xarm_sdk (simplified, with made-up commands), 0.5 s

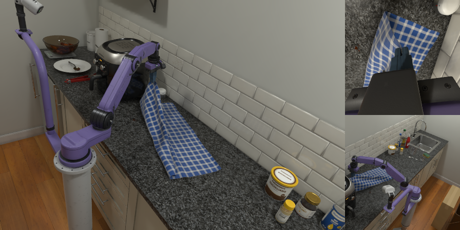R 582 296 198, 12 4 -99, 97 22 12, 2. Camera -245 -765 809, 60 60 -53, 77 -62 16
arm.set_servo_cartesian([582.4, 295.6, 198.5, 172.8, -0.9, 103.0])
arm.set_gripper_position(17)

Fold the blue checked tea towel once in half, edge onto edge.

arm.set_servo_cartesian([582.6, 295.6, 214.6, 172.8, -0.9, 103.0])
arm.set_gripper_position(0)
